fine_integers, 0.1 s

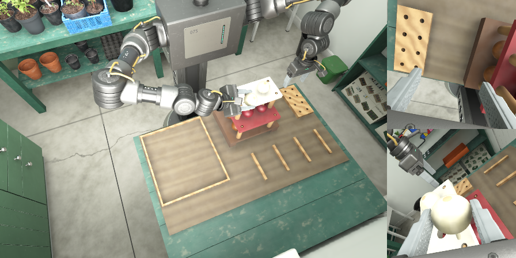R 493 31 334, -1 92 -39, 90 -16 -40, 51. L 427 310 248, 0 0 -100, 1 -100 0, 80. Base. Camera 910 -359 1068, -45 17 -88, 36 93 0
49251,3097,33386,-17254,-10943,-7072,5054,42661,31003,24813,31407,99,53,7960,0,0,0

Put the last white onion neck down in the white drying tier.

46858,4307,33571,-15749,-11976,-8506,4454,42646,31048,24808,31408,92,36,7960,2,-1,-1
